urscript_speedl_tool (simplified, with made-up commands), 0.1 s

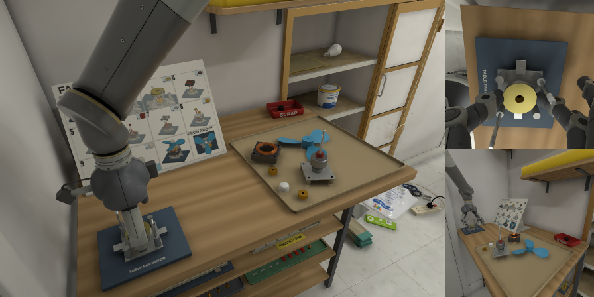R -200 437 378, -1 100 0, -42 -1 91, 45, tips 0 -35 175, 30 95 176, 0 33 178, -30 95 177. Base. Camera 488, -3 55 84, 100 5 0

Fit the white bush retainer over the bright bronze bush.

speedl(in_tool([-0.003, 0.000, 0.015, 0.00, 0.00, 0.00]), a=5)
rq_move(205)
set_thumb([0.000, 0.000, 0.000])
set_index([0.000, 0.000, 0.000])
set_middle([0.000, 0.000, 0.000])
set_ring([0.000, 0.000, 0.000])
set_base([0.000, 0.000, 0.00])
